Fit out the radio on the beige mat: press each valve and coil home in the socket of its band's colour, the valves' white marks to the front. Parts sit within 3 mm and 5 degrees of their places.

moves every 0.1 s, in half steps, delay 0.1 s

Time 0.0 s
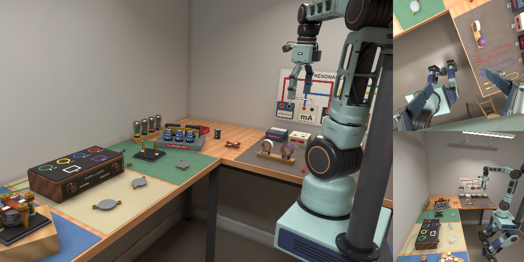C517 R596545513500600500562500578138e601480426

hold
R500496500
R500486500e500486500
R500472500e500470500
R500460500e500460500
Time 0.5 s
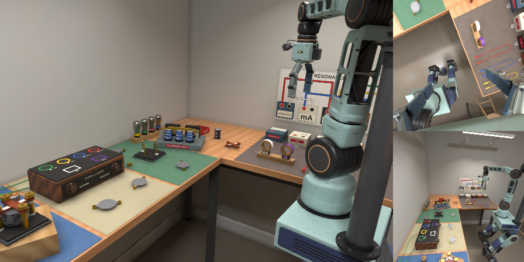C517 R596543513500600500562500578138e601479426

R500452500e500458500
R500450500e500458500
R500456500e500458500
R500458500e500458500
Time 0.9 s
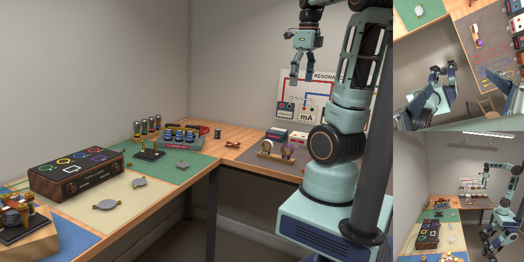C517 R596532513500600500562500578138e601470426

R500458500e500458500
R500458500e500460500
R500460500e500460500
R500462500e500460500
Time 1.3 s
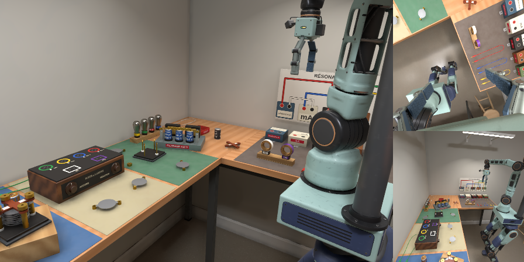C517 R596523513500600500562500578138e601461426

R500462500e500458500
R500458500e500458500
R500458500e500458500
R500464500e500458500
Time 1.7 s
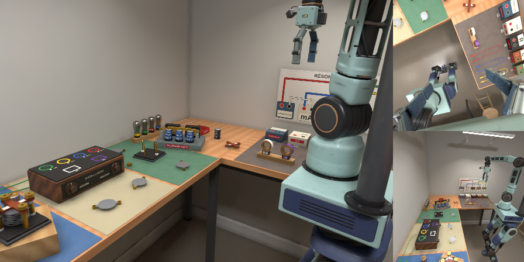C517 R596514513500600500562500578138e601452426

R500476500e500460500
R500490500
hold
R500498500
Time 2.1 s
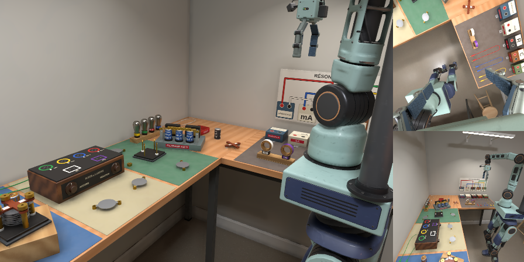C517 R596510513500600500562500578138e601445426

hold
hold
hold
B504499500
B512498500
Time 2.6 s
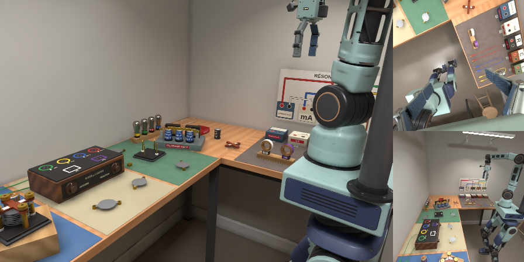C517 R596510513500600500562500578138e601445426

B523497500
B534496500
B543495500
B550493501
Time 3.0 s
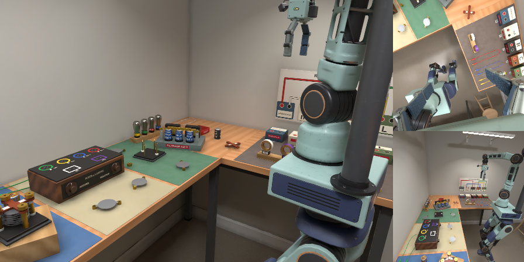C517 R589510521500600500562500578138e595445432

B556492501
B561492500
B564492500
B566491501
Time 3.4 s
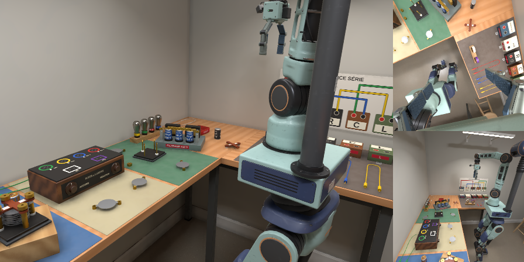C517 R571510540500600500562500578138e578445450

B567491501
B565492500
B562492500
B558492500
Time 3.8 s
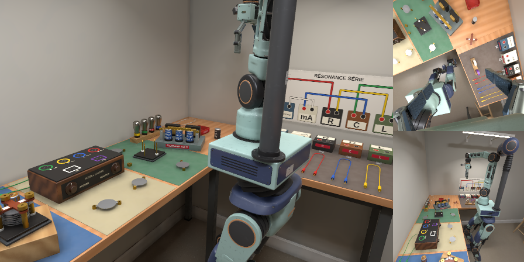C517 R551510561500600500562500578138e558445471

B551493500
B543494500
B534496501
B526497501
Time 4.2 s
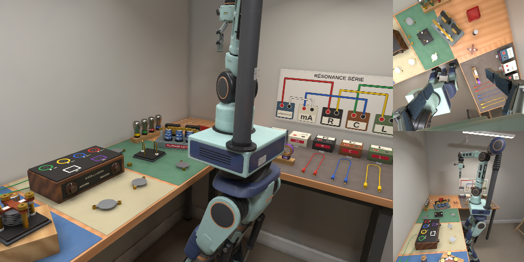C517 R536510577500600499562500578138e542445488

B515498500
hold
hold
hold
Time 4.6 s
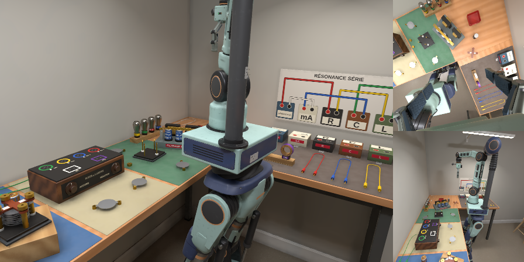C517 R532510581500600499562500578138e537445493

hold
hold
hold
R476500509501506502495
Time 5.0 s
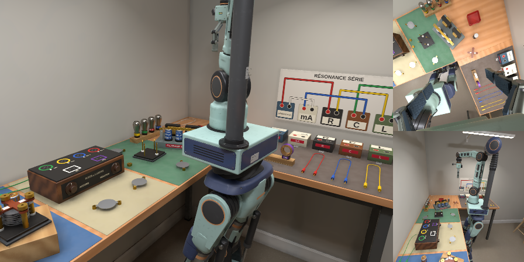C517 R532510580500600500562500578138e537445493

R445500520503512501486
R416500532503516503500
R399500538504520505484
R386500543506524504500
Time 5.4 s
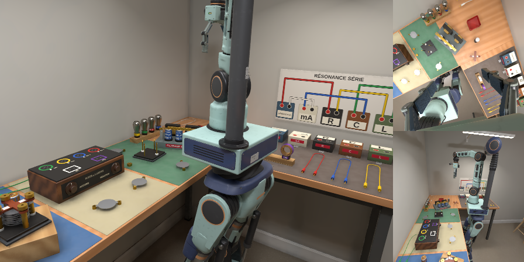C517 R522510584499600501568500573124e535445496

R382500545506526504484
R380500543506524506500
R382500545506524506485
R382500545506524506500
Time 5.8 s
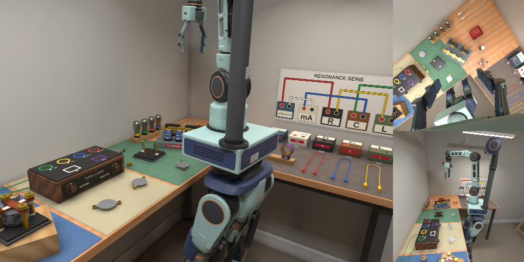C517 R493510594496600506582500558101e528445507

R380500545508524505485
R380500545508526504500
R382502545508526504486
R384514544508524504500
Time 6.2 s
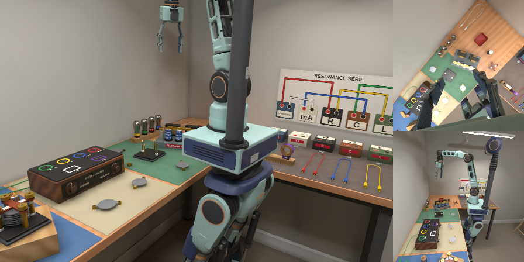C517 R467510603496599511591499541081e517449519

R384528544508522504488
R395550540508520504500
R410572534508520504493
R425590529508516504500
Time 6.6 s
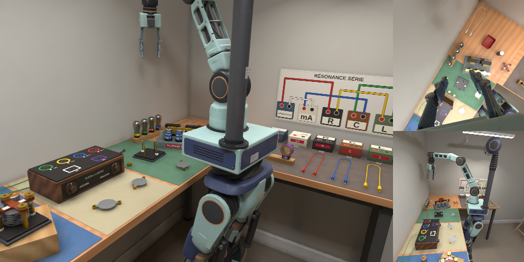C517 R445516611496599515596499527065e501457531

R439606526505512502497
R452616521503510501500
R464622517503508501500
R474624511504506501500
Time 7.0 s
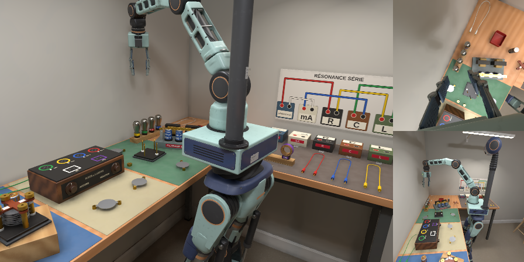C517 R431537616497598519599499516057e490466537

R482622509503504501500
R489624506503502501500
R493624505503502501497
R496616501
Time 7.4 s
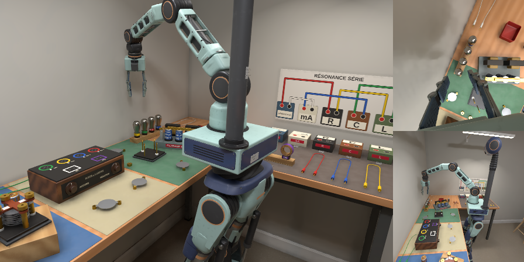C517 R426568618498598520599499512057e483473541

R498608501
R501580502
R502558499
R500528500
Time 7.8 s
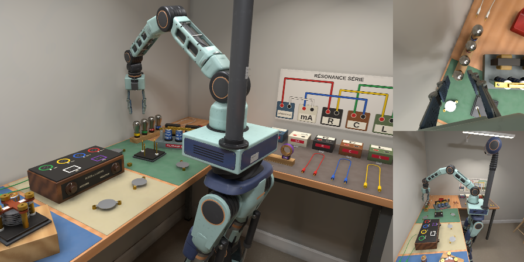C517 R425588619498598521599499512054e478480544

hold
hold
hold
hold
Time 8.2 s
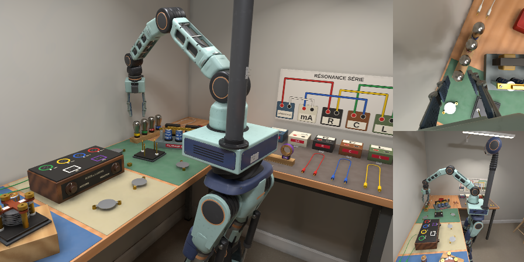C517 R425591618498598521599500512054e477482545

R497514499
R494530496
R494540494
R497544497
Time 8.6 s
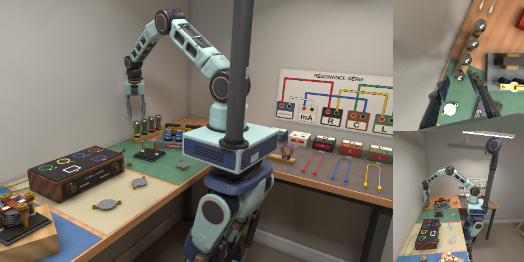C517 R424595618498598521599500512054e476483545

R500542500
R500540500
R500534500
R498526501
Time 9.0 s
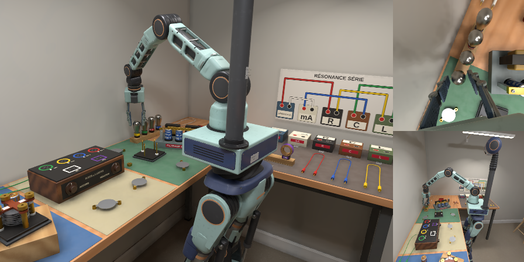C517 R424605618498598521599500512054e474487547

R500516500
hold
hold
R500498500500500500474
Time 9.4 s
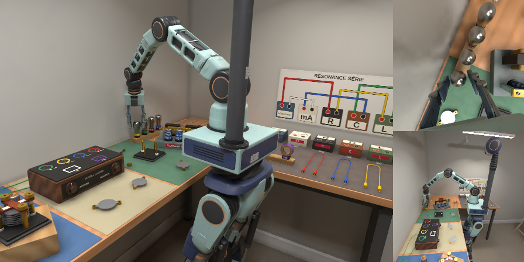C517 R424607618498598521599500512054e473489548

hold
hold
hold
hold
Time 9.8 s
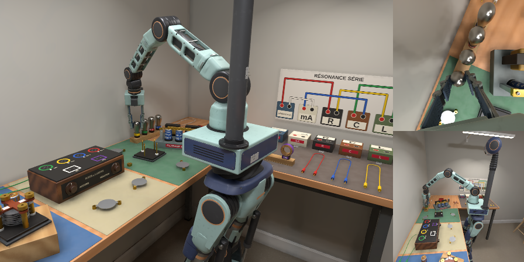C517 R424607618498598521599500512040e473489548

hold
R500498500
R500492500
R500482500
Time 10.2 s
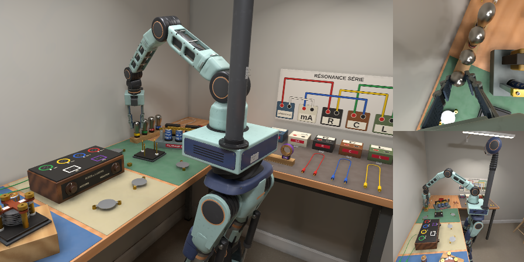C517 R424607618498598521599500512039e473489548

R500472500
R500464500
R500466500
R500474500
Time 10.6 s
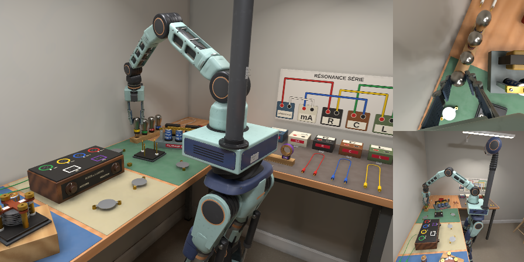C517 R424601618498598521599500512041e474486547

R500488500
hold
hold
hold
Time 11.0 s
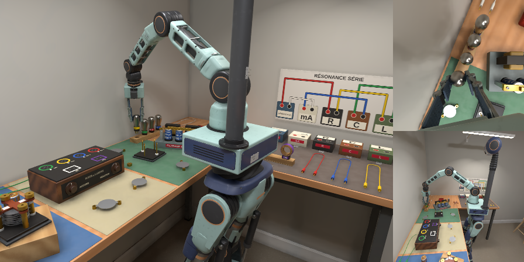C517 R424598618498598521599500512039e475485546

R500476500
R499446496500498500500
R494416483500488500500
R488402468500478500500
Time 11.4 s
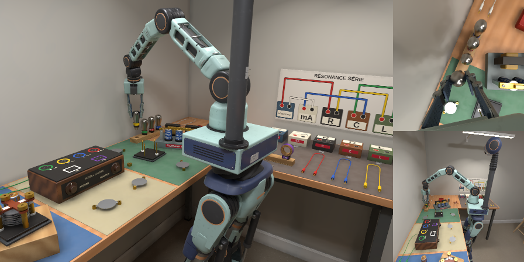C517 R424593617498598521599500513039e476482545

R480408445498462501500
R471424425497448499500
R468448418499440498500
R465470415500438500500
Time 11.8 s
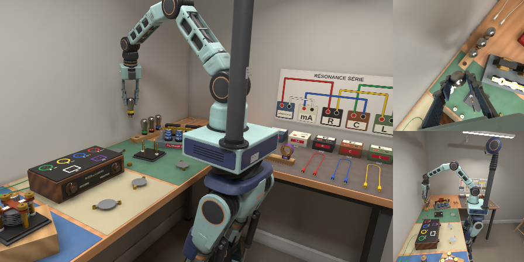C517 R419572604491598519589500545039e484470537

R465486415500438500500
R467494414497436499500
R466498412497436499500
R467500414500438500500
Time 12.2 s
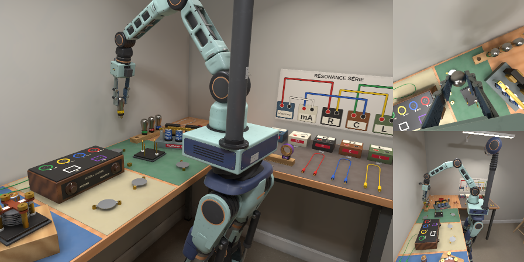C517 R412569585483598513558500581039e490464532

R466502412500438500500
R466500410498436501500
R466500412497436499500
R467500414499436498500
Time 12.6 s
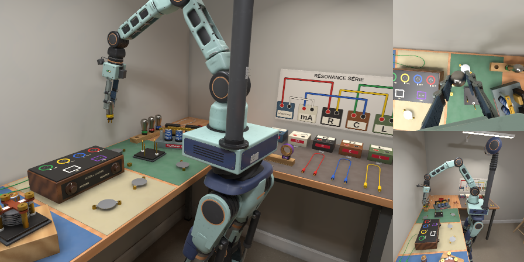C517 R405569566479598504515500599039e491462530

R466500412500436500500
R466500410498436501500
R466500412498436501500
R467502414500436500500
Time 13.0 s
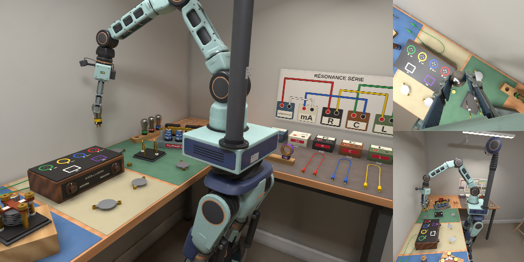C517 R399569549480598495473499596039e489463531

R466500412500436500500
R468500412500438500500
R467502414498438501500
R466504412498436501500
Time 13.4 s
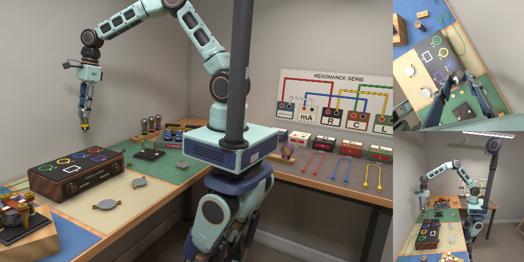C517 R391569527486598485427500568039e484467531

R466510412500436500500
R469518413501440502500
R471534419499442503500
R475546430500448500500
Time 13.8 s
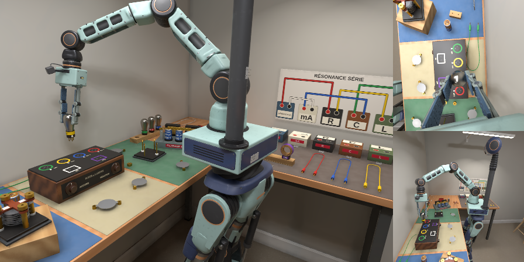C517 R385571511493598481405500533039e474475530

R482550456500468500500
R492544477500486500500
R500526494499496503500
hold
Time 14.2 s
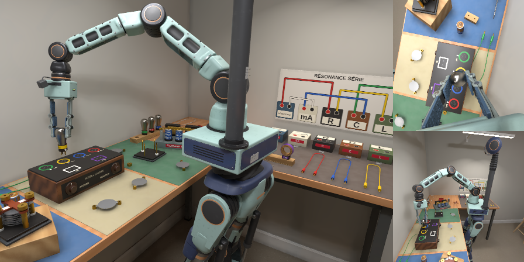C517 R381582500498598479400500506039e465483528

R501498502500500500500
hold
hold
R494514500
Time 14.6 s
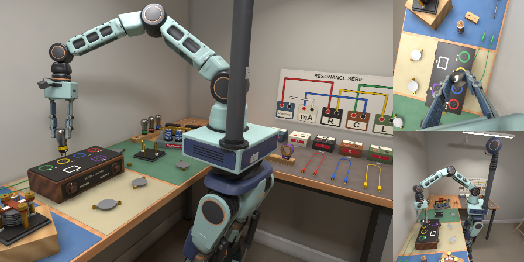C517 R381582500498598479400499506039e465484528

R490528502
R492530501
R498522501
R502516499
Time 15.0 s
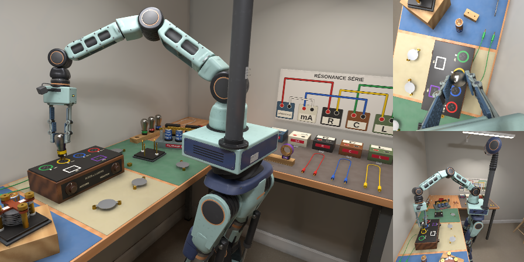C517 R380587500498598479400500506039e462487528

R502516499
R500516500
R500514500
hold
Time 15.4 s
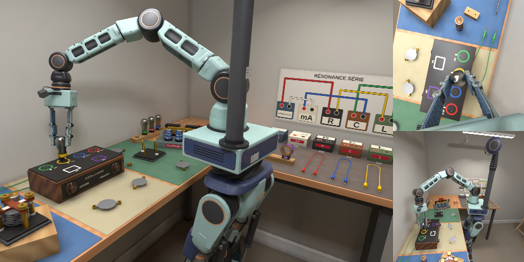C517 R380590500498598479400500506039e462488529

hold
hold
R500512500
R500520500
R500526500
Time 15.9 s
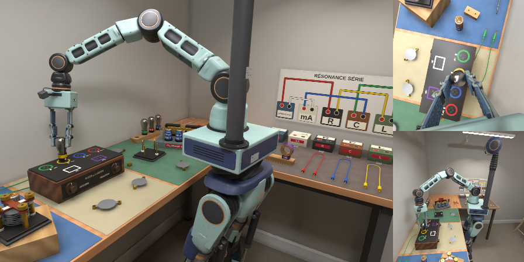C517 R380590500498598479400499506039e462488529

R498530501
R498532501
R499532498
R499534498
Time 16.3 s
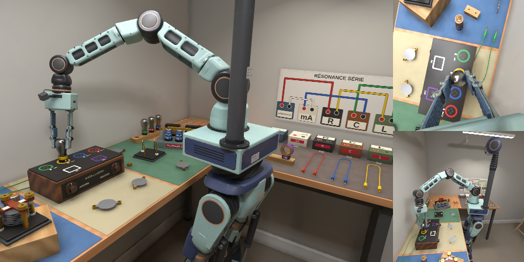C517 R380592500498598479400499506039e461489529

R499532498
R499524498
R499516498
R499508498
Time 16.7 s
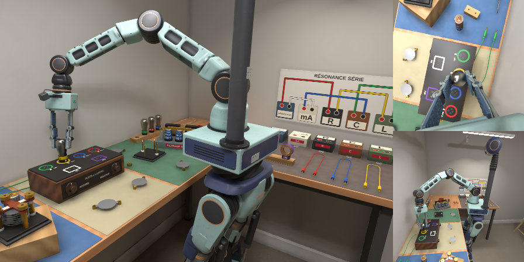C517 R380592500498598478400499506039e461489529

R499502498
hold
hold
hold
R499502498502500499515
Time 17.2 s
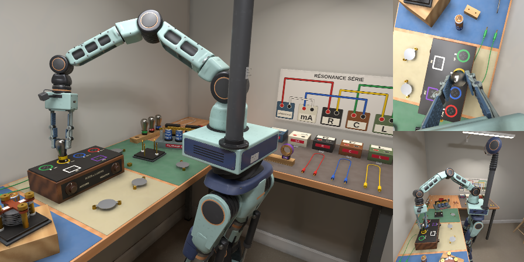C517 R380592500498598479400499506039e461489529

hold
hold
R499500503500500500500
hold
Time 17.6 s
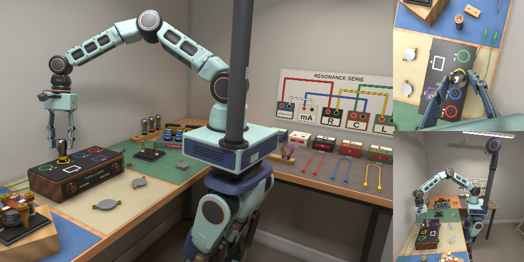C517 R380592500498598479400500506054e461489528

R500500500
R501486497
R500462500
R505440513500510500500
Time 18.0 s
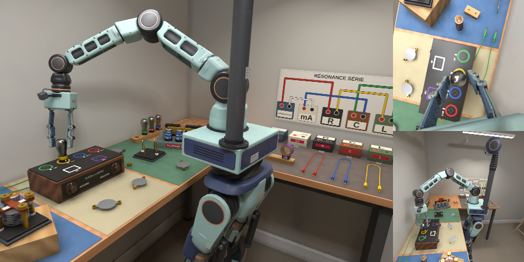C517 R380590500498598479400500506054e461488529

R513428536500528500500
R524438560500544500500
R529458575500556500500
R534478581499562498500
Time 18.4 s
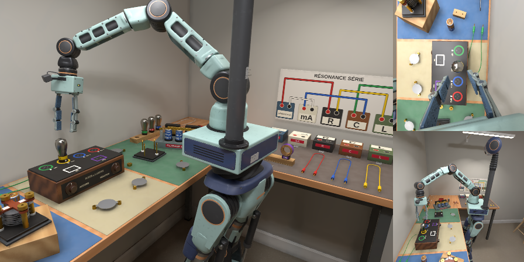C517 R383576509493598481405499531054e469479529

R534488581499562498500
R532494582500562500500
R532498582500564500500
R534500581500564500500
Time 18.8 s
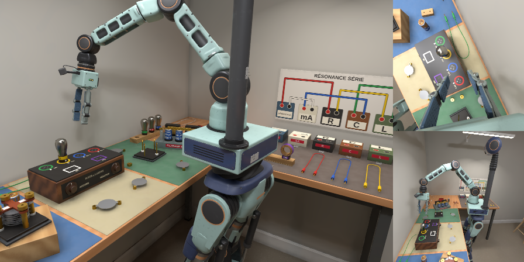C517 R390574527485598485429500571054e480470531

R534500583500564500500
R534498581500562500500
R532500584500562500500
R532500582502562499500
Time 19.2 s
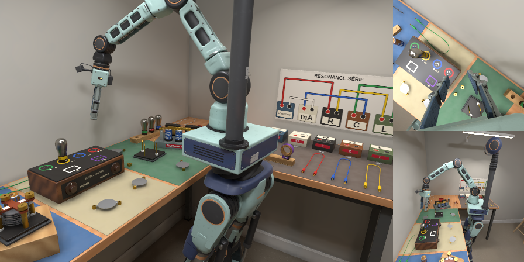C517 R397574545479598494471500596054e487465531

R534500581502562499500
R534498581500564500500
R534500581500562500500
R534500583502564499500
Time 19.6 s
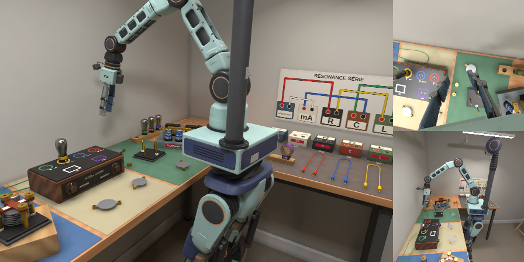C517 R404574563479598504518500598054e489463530

R534500581502564499500
R534498581500564500500
R534500583500564500500
R534500583500564500500
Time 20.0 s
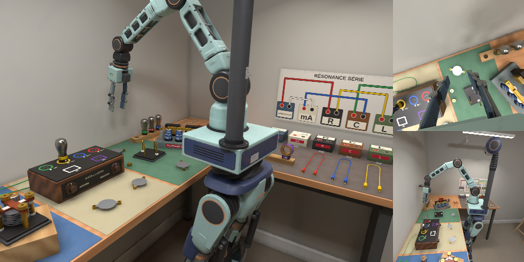C517 R412574582483598513562500578054e488463530

R534500581502562499500e485518516
R534500581502562499500
R534500583502564499500
R533502580500564500500
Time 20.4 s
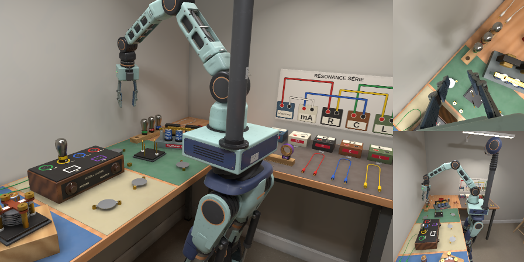C517 R419574600492598519591500541054e485467533

R535506581500562500500
R535514581503562501500
R534522583503564501500
R531540574500558500500
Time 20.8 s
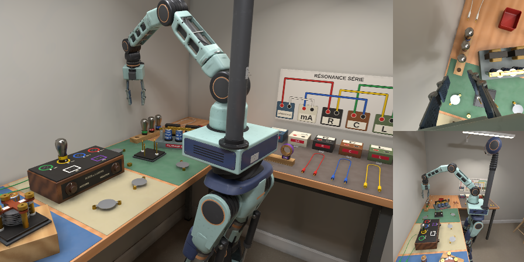C517 R426576617501598521600500494054e479475539

R528562566500552500500
R519568546502536499500
R510558522502518499500
R502538506
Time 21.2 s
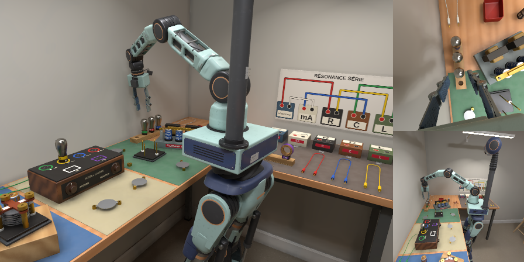C517 R431588630509598518592499461054e474490549

R501516502503500501500
hold
hold
hold
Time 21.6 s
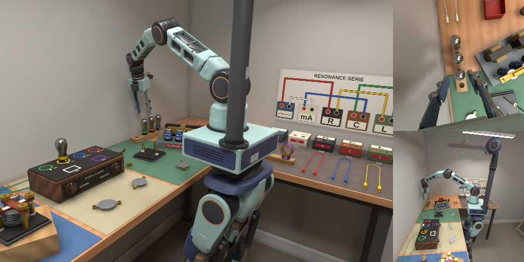C517 R431592630508598519592500460054e473492550

R502522499
R502544499
R502558499
R500554500
